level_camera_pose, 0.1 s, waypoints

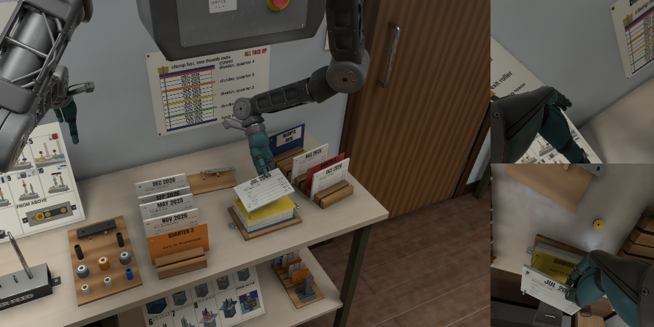R 62 798 971, 25 10 -96, 19 97 15, 1, tips 15 38 124, 24 53 125, 6 54 124, -10 43 56. L -464 620 955, 0 100 0, 39 0 -92, 96, tips 15 12 123, 21 -106 124, 4 -106 125, -13 -107 122. Base. Camera 915, 0 61 79, 100 0 0
R515699493525510404519597515001t500500500i500500500m500500500r500500500 L384655489500600500539500408096t500500500i500500500m500500500r500500500 B500500500

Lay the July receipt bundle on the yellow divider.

R515699493524509403518597514000t504521491i498488495m499492496r500499500
